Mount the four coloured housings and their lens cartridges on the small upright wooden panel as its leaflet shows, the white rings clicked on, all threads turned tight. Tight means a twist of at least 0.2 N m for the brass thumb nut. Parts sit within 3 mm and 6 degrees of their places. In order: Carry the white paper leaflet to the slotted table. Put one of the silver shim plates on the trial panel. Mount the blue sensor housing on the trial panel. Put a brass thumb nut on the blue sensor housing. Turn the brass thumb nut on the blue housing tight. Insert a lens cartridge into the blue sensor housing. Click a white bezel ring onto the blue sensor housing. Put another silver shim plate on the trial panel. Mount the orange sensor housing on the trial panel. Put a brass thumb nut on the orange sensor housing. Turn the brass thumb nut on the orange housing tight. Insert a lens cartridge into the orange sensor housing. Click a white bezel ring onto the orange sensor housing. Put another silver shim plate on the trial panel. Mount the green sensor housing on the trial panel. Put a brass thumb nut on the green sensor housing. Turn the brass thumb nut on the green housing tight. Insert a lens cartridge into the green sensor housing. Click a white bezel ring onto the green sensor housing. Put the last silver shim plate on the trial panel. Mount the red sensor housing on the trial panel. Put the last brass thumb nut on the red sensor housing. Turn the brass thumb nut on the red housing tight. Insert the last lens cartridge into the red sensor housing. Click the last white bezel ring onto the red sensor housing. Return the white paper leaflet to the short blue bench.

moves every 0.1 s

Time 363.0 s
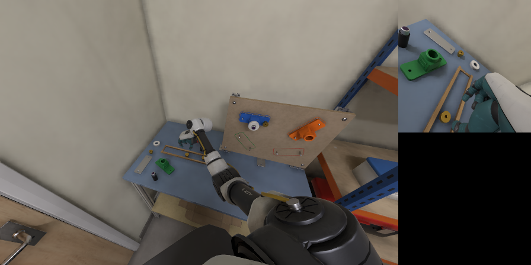C542 R477652391499600500405499530024t515520624i515573625m506543574r490540566l479539560e524611310 E470542

hold
hold
R500498499
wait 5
R499498500
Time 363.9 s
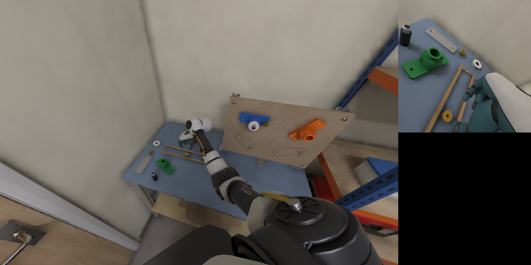C542 R477652391500600500405500530024t515520624i515573625m506543574r490540566l479539560e523610310 E470542

hold
hold
hold
R500515498
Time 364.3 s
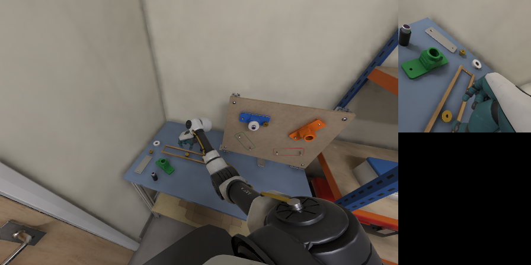C542 R477652391500600500405500530024t515520624i515573625m506543574r490540566l479539560e523610311 E470542

R500531498500501500500
R501539497
R500532498
R500523498
